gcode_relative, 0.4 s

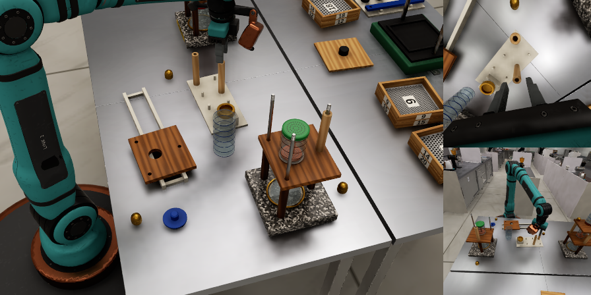R 622 57 151, 0 0 -100, 77 64 0, 38. Base. Camera -37 -847 1008, 39 54 -75, 81 -59 0

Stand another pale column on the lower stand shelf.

G91 G1 X0.0 Y-0.4 Z-38.0
